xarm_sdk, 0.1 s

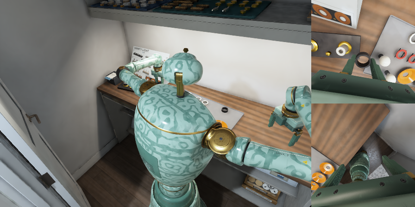R 370 -335 1087, -2 0 -100, -39 -92 1, 110. L 366 553 958, 0 -2 -100, 30 -96 2, 42. Base. Camera -362 -483 1772, 42 66 -63, 79 -60 -10
right.set_servo_cartesian([370.1, -335.4, 1087.2, 179.5, 1.0, -23.0])
right.set_gripper_position(850)
left.set_servo_cartesian([365.7, 552.9, 958.4, 178.7, 0.5, 17.2])
left.set_gripper_position(325)
base.move(0.0, 0.0, 0.0)

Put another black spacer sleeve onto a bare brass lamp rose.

right.set_servo_cartesian([370.3, -335.5, 1087.1, 179.5, 1.0, -23.0])
left.set_servo_cartesian([348.7, 598.9, 955.0, 179.3, 0.1, 20.7])
left.set_gripper_position(295)
base.move(0.0, -0.1, 0.0)
